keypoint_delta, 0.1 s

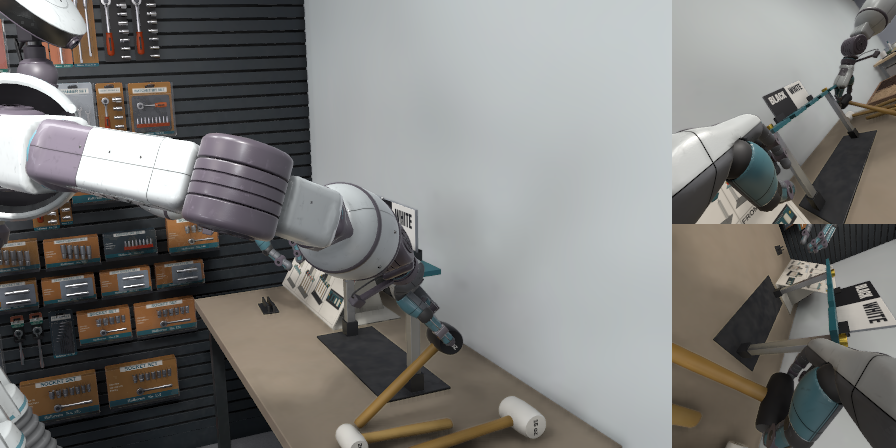R 186 514 1324, 63 77 -1, -9 8 99, 54, tips 24 8 153, 21 108 154, 9 56 79. L -130 490 1789, 54 82 -19, -78 57 26, 20, tips 22 -38 153, 30 -78 155, 6 -78 155. Base. Camera 693, -1 22 98, 100 4 0

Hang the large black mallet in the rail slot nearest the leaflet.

R462491496516482509524480479t498532497i503467497m500500500 L498500500504498498497503501t500500500i500499500 B500500500
